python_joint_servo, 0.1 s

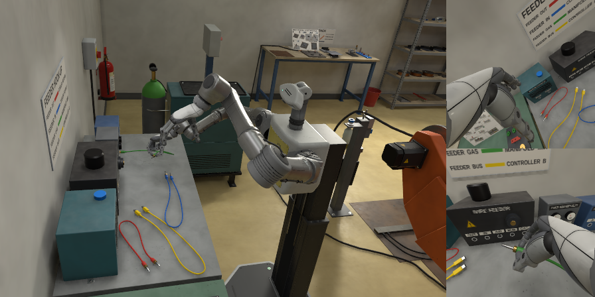R joints 16 78 -32 117 40 -35 93, 635 -385 1026, 27 56 -78, 92 -39 4, 2, tips 18 38 122, 19 62 124, 7 49 68, -11 47 60. L joints 105 64 -57 117 89 -98 76, 579 141 1406, 0 0 -100, -100 0 0, 104, tips 9 10 133, 25 -112 135, 6 -113 135, -11 -113 131. Torso joints 792. Base. Camera 764 1283 2019, -25 -84 -48, -97 24 9
right.servo_j([0.284, 1.353, -0.553, 2.043, 0.697, -0.612, 1.620])
right.gripper.move(0.002)
right.move_thumb(0.018, 0.038, 0.122)
right.move_index(0.019, 0.062, 0.124)
right.move_middle(0.007, 0.049, 0.068)
right.move_ring(-0.011, 0.047, 0.060)
left.servo_j([1.839, 1.116, -0.996, 2.040, 1.546, -1.718, 1.332])
left.gripper.move(0.104)
left.move_thumb(0.009, 0.010, 0.133)
left.move_index(0.025, -0.112, 0.135)
left.move_middle(0.006, -0.113, 0.135)
left.move_ring(-0.011, -0.113, 0.131)
torso.move(0.792)
base.move(0.000, 0.000, 0.000)

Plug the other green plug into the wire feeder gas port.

right.servo_j([0.293, 1.257, -0.516, 2.056, 0.533, -0.839, 1.788])
right.gripper.move(0.000)
right.move_thumb(0.020, 0.062, 0.112)
right.move_index(0.024, 0.039, 0.109)
